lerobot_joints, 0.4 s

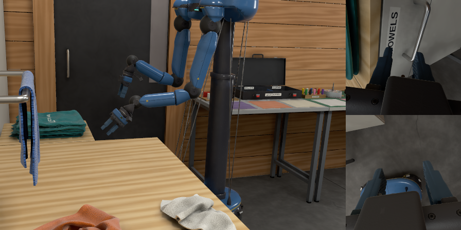R joints 1 -2 121 0 -102 -1, 468 -220 917, 30 0 -95, 0 -100 0, 60. L joints -11 6 77 -13 -38 -72, 626 143 791, 73 0 -68, -68 0 -73, 34. Torso joints 708. Base. Camera 972 2209 1384, -32 -92 -23, -95 32 4
{"right_j1.pos": 0.6, "right_j2.pos": -1.8, "right_j3.pos": 120.8, "right_j4.pos": 0.1, "right_j5.pos": -101.7, "right_j6.pos": -0.8, "right_grip.pos": 64, "left_j1.pos": -10.8, "left_j2.pos": 6.5, "left_j3.pos": 77.1, "left_j4.pos": -13.2, "left_j5.pos": -37.7, "left_j6.pos": -72.0, "left_grip.pos": 37, "t1.pos": 708.3, "forward.pos": 0.0, "left.pos": 0.0, "turn_left.pos": 0.0}

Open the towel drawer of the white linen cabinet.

{"right_j1.pos": 0.6, "right_j2.pos": -1.4, "right_j3.pos": 121.3, "right_j4.pos": 0.1, "right_j5.pos": -102.6, "right_j6.pos": -0.8, "right_grip.pos": 64, "left_j1.pos": -10.8, "left_j2.pos": 6.3, "left_j3.pos": 78.4, "left_j4.pos": -12.9, "left_j5.pos": -38.8, "left_j6.pos": -72.4, "left_grip.pos": 37, "t1.pos": 665.4, "forward.pos": -0.1, "left.pos": 0.0, "turn_left.pos": 0.0}
